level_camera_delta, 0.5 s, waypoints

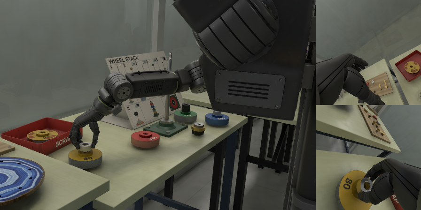R -197 403 971, 0 100 2, -99 0 -15, 30, tips 13 17 105, 18 59 106, 3 59 106, -10 52 102, -23 54 92. L -277 -18 913, 0 100 0, 95 0 -31, 81, tips 13 10 103, 18 -89 104, 3 -90 105, -11 -90 102, -24 -88 86. Base. Camera 1207, 1 27 96, 100 -5 0

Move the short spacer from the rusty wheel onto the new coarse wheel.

R499507500501500500501t500498500i500501500m500501500r500501500l500501500 L500500500 B500500500
